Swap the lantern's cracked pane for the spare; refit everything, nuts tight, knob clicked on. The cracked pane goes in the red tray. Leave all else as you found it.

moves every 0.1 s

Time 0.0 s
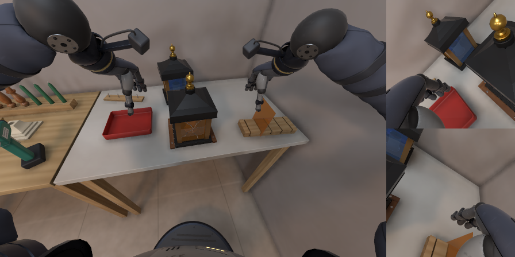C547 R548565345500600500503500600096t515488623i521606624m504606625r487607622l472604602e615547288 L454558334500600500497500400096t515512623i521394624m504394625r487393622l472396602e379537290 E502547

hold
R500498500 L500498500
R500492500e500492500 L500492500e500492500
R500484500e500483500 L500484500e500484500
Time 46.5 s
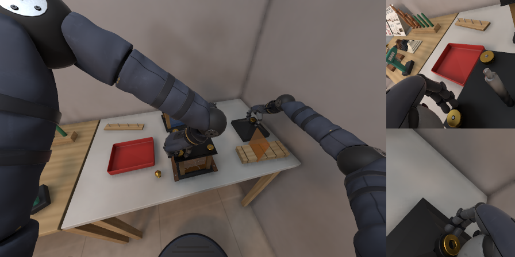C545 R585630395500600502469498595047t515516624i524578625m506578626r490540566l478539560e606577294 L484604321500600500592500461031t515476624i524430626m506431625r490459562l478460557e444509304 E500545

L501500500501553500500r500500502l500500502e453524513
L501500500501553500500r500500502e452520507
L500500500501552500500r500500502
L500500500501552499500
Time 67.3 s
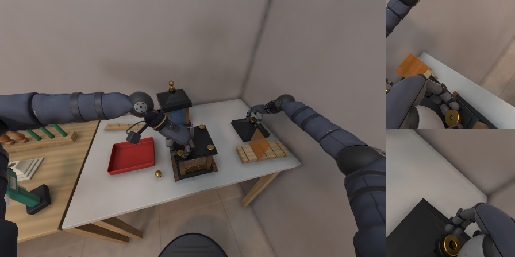C545 R585630395500600502469498595047t515516624i524578625m506578626r490540566l478539560e607577294 L485603321500600500400500507019t515470624i524437625m506435624r490459556l478459551e388541298 E500545

L501500501500464499500t502479493i498510497m500509497e496468488
L500500501500467500500r500499500
L500500500500468500500e503485497
L500500500499468500500t502481494i499508497m500508497e499508502
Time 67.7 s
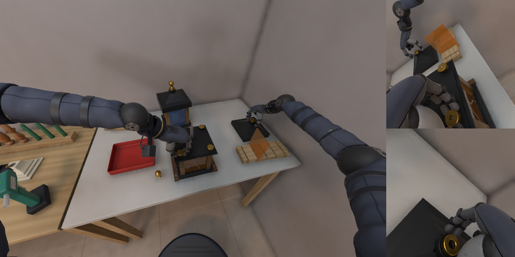C545 R585630395500600502469498595047t515516624i524578625m506578626r490540566l478539560e606577294 L484603321500600501409500459018t516469624i523437625m506436624r490457556l478458551e388530294 E500545

L500500501499464500500e502517508
L499500501500459500500t503479493i499509497m500509497
L500500501501454500500t501483494i499508497m500508497
L500500501501450500500t501481493i498510497m500509496e536495524
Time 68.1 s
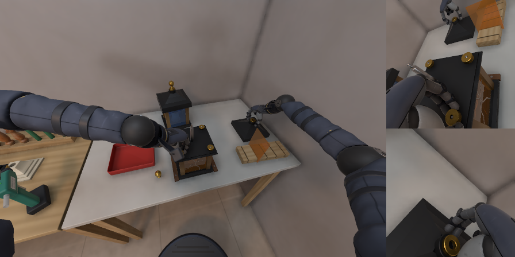C545 R585630395500600502469498595047t515516624i524578625m506578626r490540566l478539560e606577294 L484604321500600500439500421018t517468624i524436625m506435624r490457556l478458551e392535299 E500545

L500500501500447500500t501480492i498511496m500511495
L500500501500446500500t501477491i498512496
L499500501500446500500t501476490m499511495e555496523
L499500501500447500500t502473489i498513496m499512495e553493517
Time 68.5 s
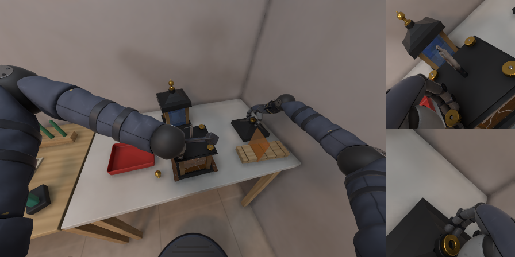C545 R585629395500600502469498595047t515516624i524578625m506578626r490540566l478539560e606576294 L485603321501600500521500402017t517469624i524437624m506436624r490457556l478458551e413533310 E500545

L499500500499447501500t501476491i498511497m499511496e552482509
L498500500499446501500t501480493i498509497m500509497r499499499e545485505
L498500500500446501500t501479492e538488502
L498500499500447500500t501478492i498510496e533482497
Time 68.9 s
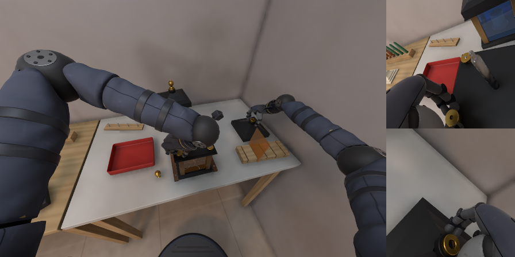C545 R584630395500600502469498595047t515516624i524578625m506578626r490540566l478539560e606576294 L484603321500600500584500445017t517469624i523437625m506436624r490457556l478458551e432528312 E500545

L498500498499454500500t500479492i498510497e540456483
L499500498499465500500e545443471
L499500498500472500500e544452469
L498500498500475499500e537468473
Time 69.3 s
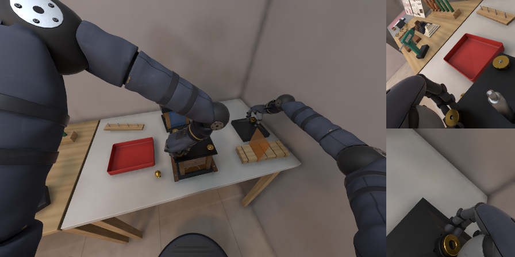C545 R584630395500600502469498595047t515516624i524578625m506578626r490540566l478539560e606576294 L484603321499600501600501499017t518469624i523437625m506436624r489457556l478458551e449509303 E500545

L498500499500479499500e529480479
L499500499499488499500t499480493
L499500499499496500500
Le501498499
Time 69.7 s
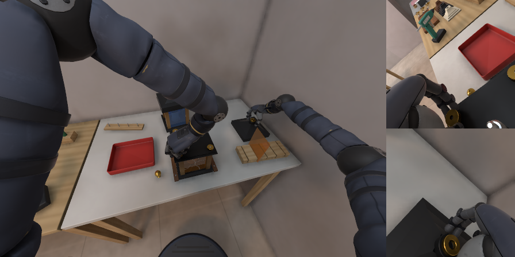C545 R585629395500600502469498595047t515516624i524578625m506578626r490540566l478539560e606576294 L485603321500600501598500520017t517469624i523437625m506436624r489457556l478458551e457504298 E500545

L499500498
L499500498t499481493i499508497
L499500498
L499498498m500508497
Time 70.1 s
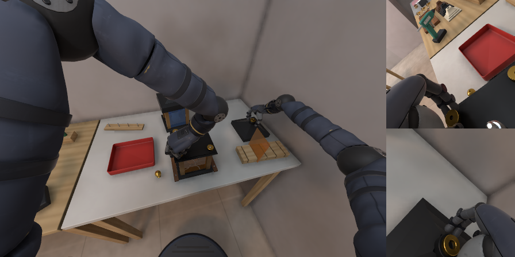C545 R585630395500600502469498595047t515516624i524578625m506578626r490540566l478539560e606576294 L485603321499600501598500520018t517469624i523437625m506436624r489457556l478458551e458504297 E500545

L499496498t499479493i499509497m500509496
Lt500476491i499510496m500510495
Lt500478492i499509497m500510496
Lt500476491i498510497m499511495
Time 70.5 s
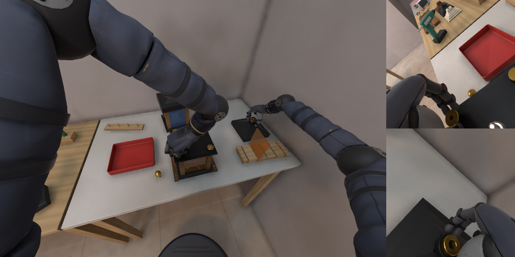C545 R585630395500600502469498595047t515516624i524578625m506578626r490540566l478539560e606577294 L485602321500600501598500520017t516469624i524438624m507436624r489457556l478458551e458503297 E500545

Lt501475490
R500496499 L499498499
R500483499 L499489498e491497500
R498470498500501500500t500505500i500495500m500494500 L498481498500502499500t500477491e485495499
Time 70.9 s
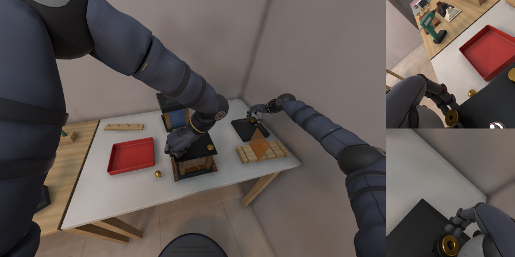C545 R584627395500600502469499595047t515516624i524578625m506578626r490540566l478539560e607575293 L484600321499600500598500520017t516469623i524437625m506436624r489457556l478458551e456503297 E500545

R492463493500506500500 L497480499500508499500e482495499
R485463486500512500500t500505500i500495500 L496485501500515500500t499486496i499507498m500508497e480498502
R477463478499519500500t500506499i500497500m500496499 L494492503500525500500t500486496e475503507
R471463473499524500500t502520495i499490498m500490497r500500497l501501498 L493498505500533500500e475501504
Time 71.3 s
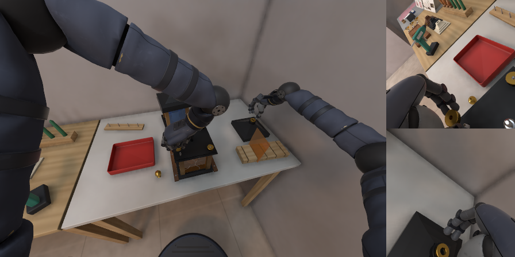C545 R579612390501600501485499599035t515522624i524572625m506571626r490540566l478539560e612569291 L483594322500600500600500498018t515469624i524438625m506435624r489457556l478458551e447502298 E500545

R468464471500526500500t500506499i500496499m500496499r500500499l500500499 L491501505500537500500t501483495e476499500
R467466470500527500500t500495501i500502500m500503501r500500501l501500500 L491501504500537500500t502480493i498508497m500510496e468505504
R466471469499528500500l500500501 L491501504500537500500t502478492i498509497m500511495e459514509
R463477468498530500500r500500501 L490502505500537500500e455519510
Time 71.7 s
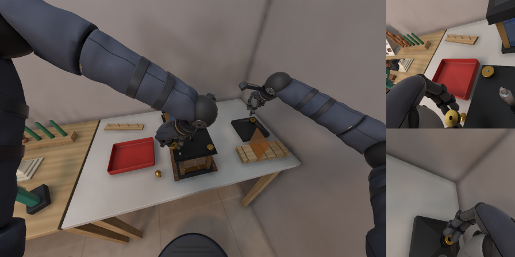C545 R565597377501600502524498597031t515524624i523570625m506570625r490540566l479539559e612564292 L479594324500600500584500446017t515469624i523438625m506436624r489457556l478458551e434504300 E500545

R461485467498531500500 L490502505501538500500t502476491i498512496m500513495e454516504
R460490464499532500500e470495526 L489501505501538500500t502475490
R459495462499534500500e467487527 L488501503501537500500t502474490m500514494
R457498461499535501500 L486500502500537500500t502475490m500514494
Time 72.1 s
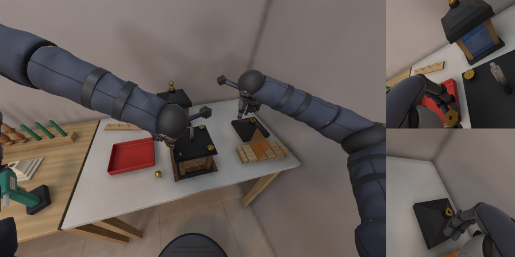C545 R549593362501600502566498575034t515522624i523571625m506571626r490540566l479539560e601561302 L475595326500600500543500410017t515469624i523438625m506436624r489457556l478458551e415509299 E500545

R456500461498535501500 L484500501500537500500t502476492m500513495
R456501461498535500500e453429519 L480501501500537500500t502478492i499510497
R459499461498536499500e447436514 L475501500500537500500t502479493i499509497m499511495
R460500461498535500500e447456510 L473500497500537499500t502482494i499508498m499509496e437531460
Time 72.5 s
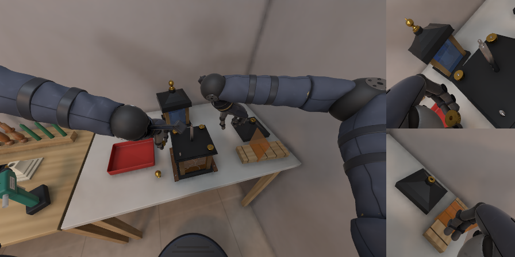C545 R531593346501600502594499533034t515522624i523571625m506571626r490540566l479539560e582537310 L467595326500600500490500401017t515469624i524438625m506436624r489457556l478458551e391515288 E500545

R463503464498532500500e452470507 L472502495501533499500t502485495i499506498m500508497e441543459
R465506467498528500500e452466500 L471507494501528500500t501487496e451545460
R470510473498523501500e443444486 L473513493500523500500m500508497e463542464
R477513479499519501500e437436474 L474519492500519500500t501484495i498507498m499509496e472538468
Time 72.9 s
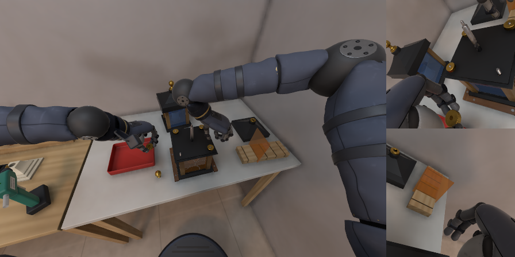C545 R517596332501600500600499493034t515522624i523571625m506571626r490540566l479539560e560520309 L455598324500600500449500414018t516470624i524438625m506436624r489457556l478458551e369533271 E500545

R486510487500514501500e450456476 L476528489500514500500t501481494i498508498m499510496e479537471
R493504494e476482487 L478537487500508500500t501480494i498509498m500511496e484534475
R499501500e494496497 L481544487500504500500t501482495i499508498m500510497e488529478
R502501502499500501500 L483548488t500487496i499506498m500508497e491525480
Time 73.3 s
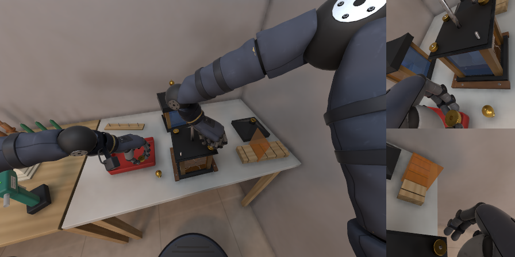C545 R513598329501600501598499481034t515522624i523571625m506571626r490540566l479539560e548508303 L446613319501600500438501422017t516469624i523438625m506436624r489457556l478458551e363547260 E500545

L484549487t500489497i499505499m500506498e493523483
L482550485t500491498i499504499m500505498e495521485
Re501502500 L483545486e497517487
L487537489t500494499i500502499m500503499
